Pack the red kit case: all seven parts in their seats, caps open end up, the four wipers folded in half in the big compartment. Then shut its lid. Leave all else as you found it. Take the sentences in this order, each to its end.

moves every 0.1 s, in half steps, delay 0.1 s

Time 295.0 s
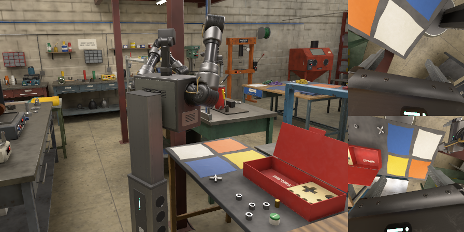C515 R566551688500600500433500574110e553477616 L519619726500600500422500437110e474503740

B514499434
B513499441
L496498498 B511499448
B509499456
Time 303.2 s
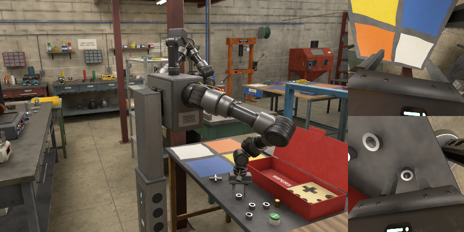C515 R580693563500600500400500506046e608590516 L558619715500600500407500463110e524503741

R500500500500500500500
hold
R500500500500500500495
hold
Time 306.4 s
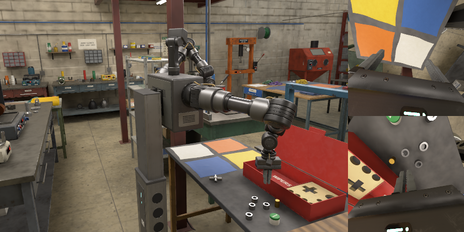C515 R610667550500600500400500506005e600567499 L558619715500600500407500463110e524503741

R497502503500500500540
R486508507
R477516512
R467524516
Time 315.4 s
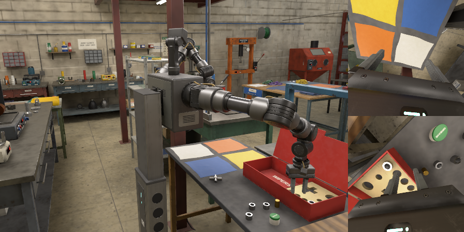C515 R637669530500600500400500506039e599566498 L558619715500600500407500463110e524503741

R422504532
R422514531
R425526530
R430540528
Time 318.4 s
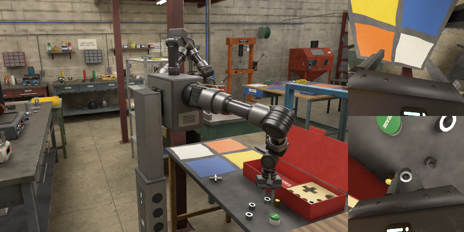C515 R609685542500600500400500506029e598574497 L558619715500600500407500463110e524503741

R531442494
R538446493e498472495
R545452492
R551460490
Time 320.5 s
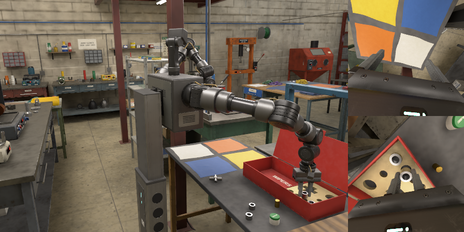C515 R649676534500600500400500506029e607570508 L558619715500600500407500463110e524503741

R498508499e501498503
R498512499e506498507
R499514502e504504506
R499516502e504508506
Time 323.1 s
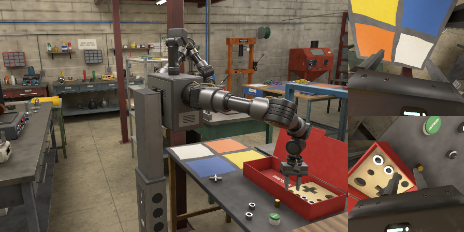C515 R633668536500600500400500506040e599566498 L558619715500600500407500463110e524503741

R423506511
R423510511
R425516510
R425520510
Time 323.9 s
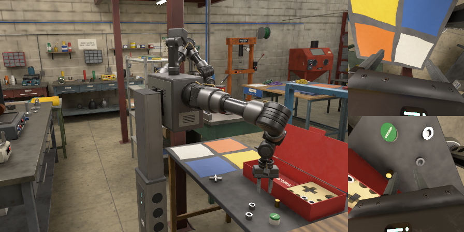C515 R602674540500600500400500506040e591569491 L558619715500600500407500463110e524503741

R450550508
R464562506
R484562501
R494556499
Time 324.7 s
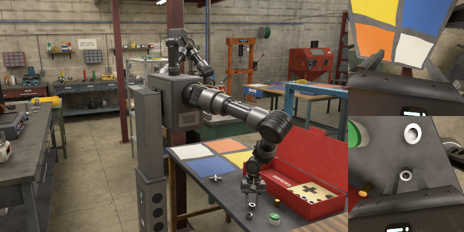C515 R591694541499600500400499506040e596579497 L558619715500600500407500463110e524503741

hold
hold
R500500500500500500461
hold
hold
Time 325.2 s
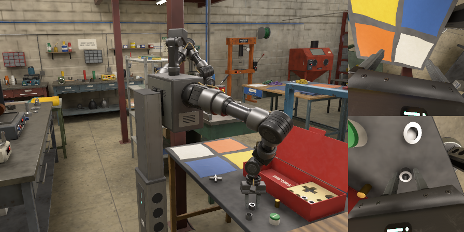C515 R591694541499600500400499506033e596579497 L558619715500600500407500463110e524503741

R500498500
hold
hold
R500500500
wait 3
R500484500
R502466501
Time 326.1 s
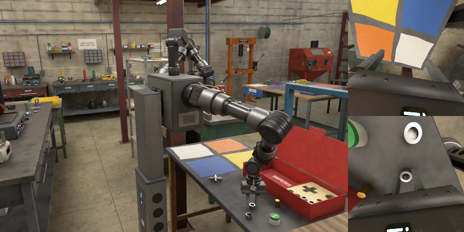C515 R591694541499600500400499506029e596579497 L558619715500600500407500463110e524503741

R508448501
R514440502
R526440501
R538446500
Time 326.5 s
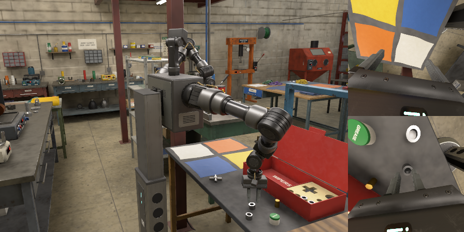C515 R592685542500600500400500506030e593575494 L558619715500600500407500463110e524503741

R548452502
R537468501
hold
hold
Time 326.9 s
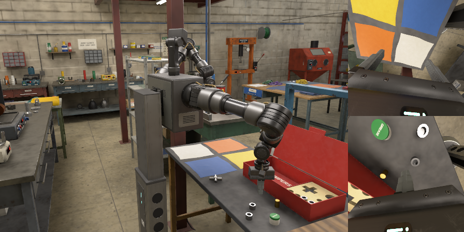C515 R600675542500600500400500506000e592570492 L558619715500600500407500463110e524503741

hold
R489502499500500500540
R478508499500500500540
R466518498500500500540
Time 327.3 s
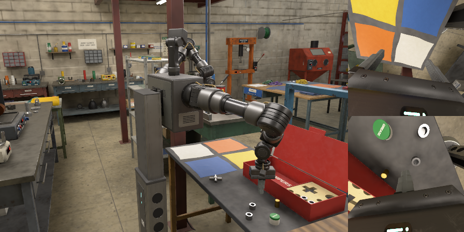C515 R600675542499600500400499506000e592570492 L558619715500600500407500463110e524503741

R461526498500500500540
R465534499500500500527
R476542500
R485548500
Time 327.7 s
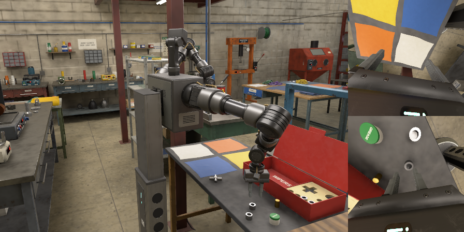C515 R593680542499600500400499506042e592573492 L558619715500600500407500463110e524503741

R493548501
R497544501
R499538502
R500528500
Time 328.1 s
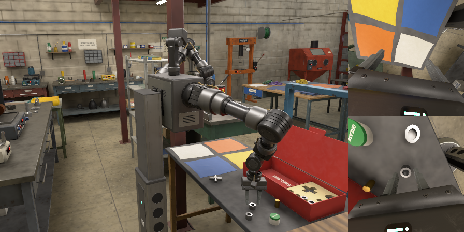C515 R591690542499600500400499506042e594578495 L558619715500600500407500463110e524503741

R500520500
hold
hold
R500500500
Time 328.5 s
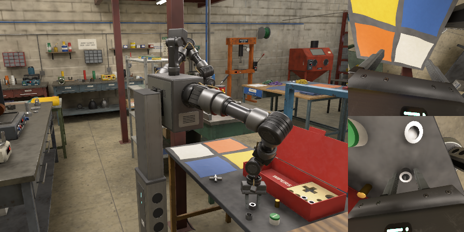C515 R591695542499600500400499506042e595580497 L558619715500600500407500463110e524503741

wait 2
R500500500500500500460
R500500500500500500460
R500500500500500500460
hold
R497498501500500500471
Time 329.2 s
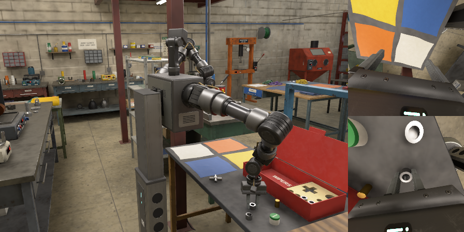C515 R591695542499600500400499506029e595580497 L558619715500600500407500463110e524503741

hold
R500500500
hold
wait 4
R500492500
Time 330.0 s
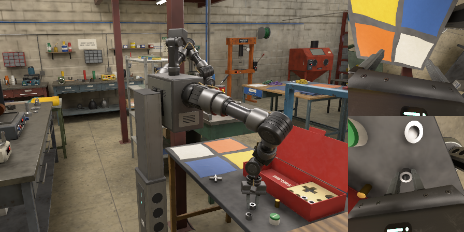C515 R591695542500600500400500506029e595580497 L558619715500600500407500463110e524503741

R500486500
R500482500
R500482500
R500484500
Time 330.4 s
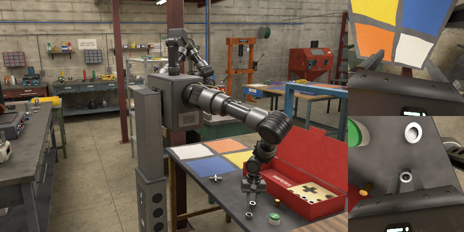C515 R591692542500600500400500506029e595579496 L558619715500600500407500463110e524503741

R499488502
hold
hold
hold
R509488500
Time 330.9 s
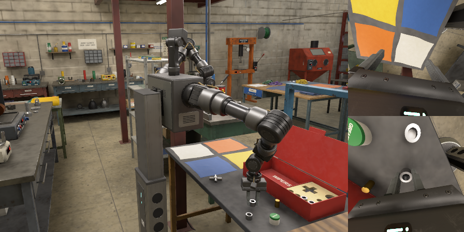C515 R591690542500600500400499506029e594578495 L558619715500600500407500463110e524503741

R520474500
R535462501
R543458502
R549456503e504476500
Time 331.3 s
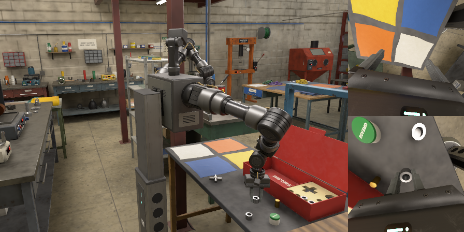C515 R596685542500600500400500506029e594575494 L558619715500600500407500463110e524503741

R552458502e506476501
R555458501e507478503
R555460501e505484502
R554462503e511484509
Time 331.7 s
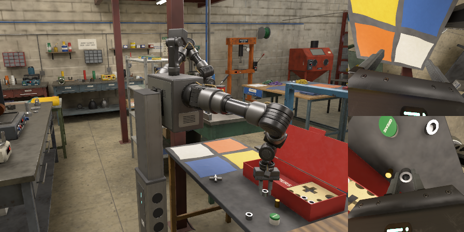C515 R607676542499600500400499506029e594571494 L558619715500600500407500463110e524503741

R557466504
R562472504
R563480502
R565488503
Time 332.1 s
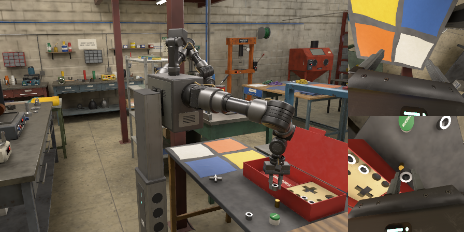C515 R619670543499600500400499506029e597568496 L558619715500600500407500463110e524503741

R566496504
R568498505
R569500503
R567500502
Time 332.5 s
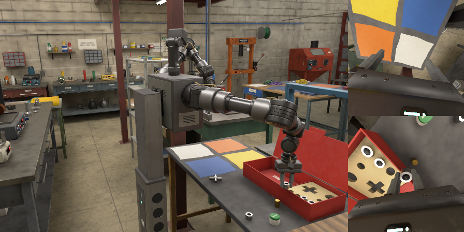C515 R633669544499600500400499506029e602568501 L558619715500600500407500463110e524503741

R563504502
R546518501
R524534500
R510536498e510512516
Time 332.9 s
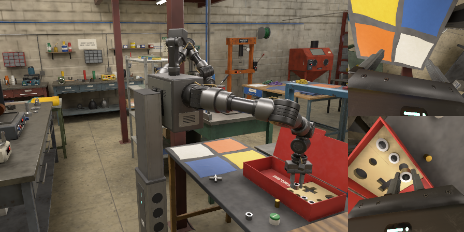C515 R644671544499600500400499506029e607569507 L558619715500600500407500463110e524503741

R504526500e509504513
R502512501e504502506
hold
hold
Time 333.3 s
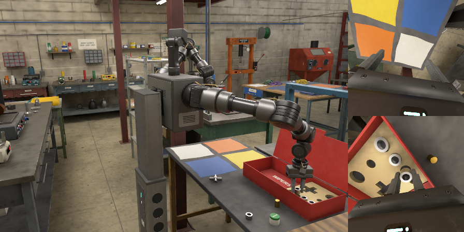C515 R645676544500600500400500506029e609571510 L558619715500600500407500463110e524503741

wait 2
R500502500
R500506500
R500512500
R500514500
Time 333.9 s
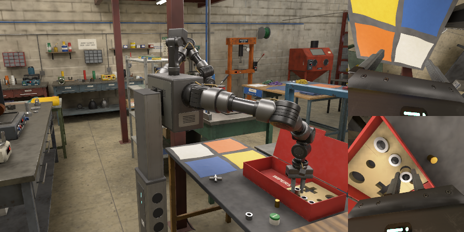C515 R645677544499600500400499506029e609571510 L558619715500600500407500463110e524503741

R500514500
R500512500
R500510500
R500506500
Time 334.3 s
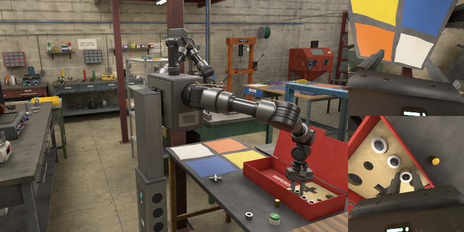C515 R645680544499600500400499506029e609573511 L558619715500600500407500463110e524503741

hold
hold
R500500500500500500511
hold
hold
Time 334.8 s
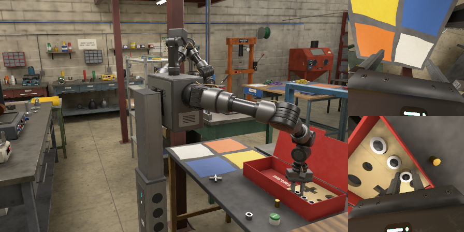C515 R645681544500600500400500506029e609573511 L558619715500600500407500463110e524503741

hold
hold
hold
R498482499
R496462498
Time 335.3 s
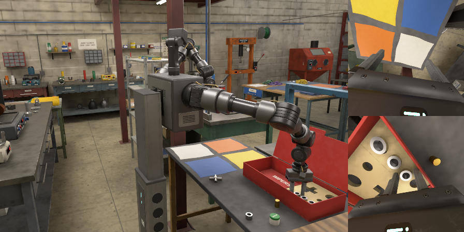C515 R645681544499600500400499506040e609573512 L558619715500600500407500463110e524503741

R486446496
R471446491
R448458483
R430476475
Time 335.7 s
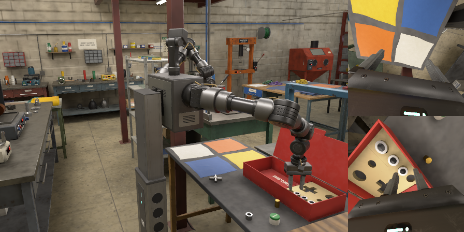C515 R641670543500600500400500506040e607569507 L559619715500600500407500463110e524503741

R418490472
R420498472
R420502472
R419504474
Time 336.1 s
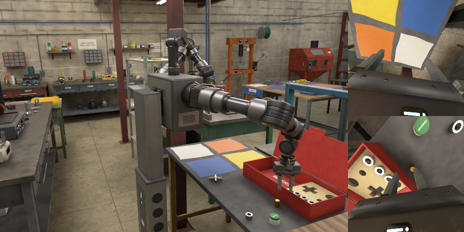C515 R625668537500600500400500506040e597567496 L558619715500600500407500463110e524503741

R419508474
R419512474
R420514472
R420516472
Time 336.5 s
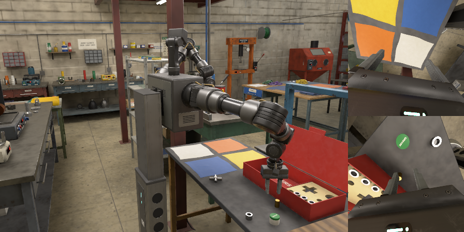C515 R609670531500600500400500506040e586567487 L558619715500600500407500463110e524503741

R422520473
R421524475
R425530477
R429536477
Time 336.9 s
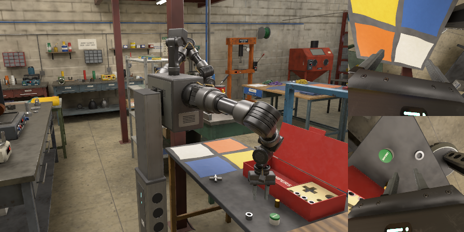C515 R593675526500600500400500506040e577566481 L558619715500600500407500463110e524503741

R441550480
R456560485
R477564492
R493558497
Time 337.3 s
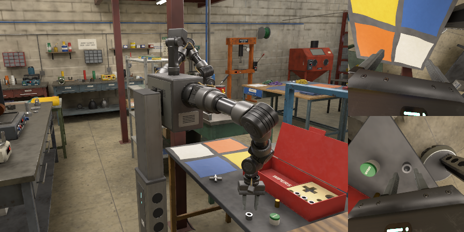C515 R582685522499600500400499506040e575568480 L558619715500600500407500463110e524503741

R499546502
R499534502
R499518502
R498506499
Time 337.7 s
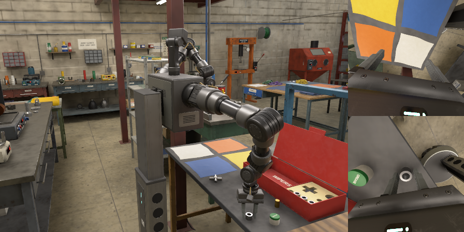C515 R582694522499600500400499506040e581573484 L559619715500600500407500463110e524503741

hold
hold
hold
R502500501
hold
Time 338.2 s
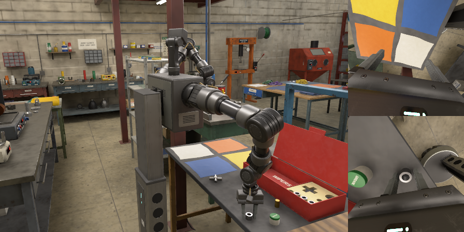C515 R582695522499600500400499506040e581573484 L558619715500600500407500463110e524503741

hold
hold
R500498500500500500460
hold
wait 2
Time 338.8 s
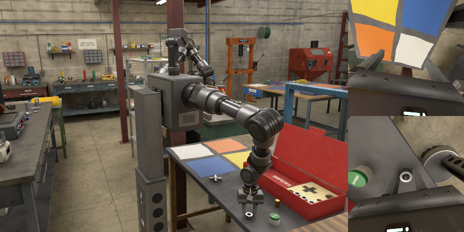C515 R582694522499600500400499506030e581573484 L558619715500600500407500463110e524503741

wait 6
R500496500
R500492500
R502484501
R505478504
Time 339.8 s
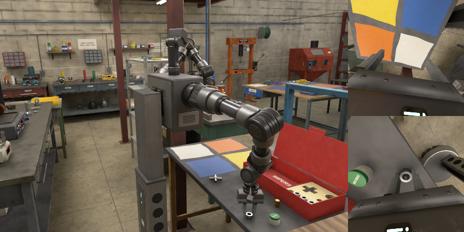C515 R582694522499600500400499506029e581573484 L558619715500600500407500463110e524503741

R517472510
R536470518
R548474524
R555480529
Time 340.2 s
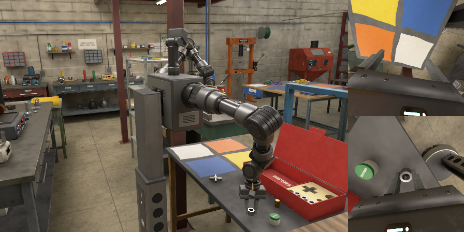C515 R585689524500600500400500506029e580571483 L558619715500600500407500463110e524503741

R555480529
R551478528
R550476530
R550474530
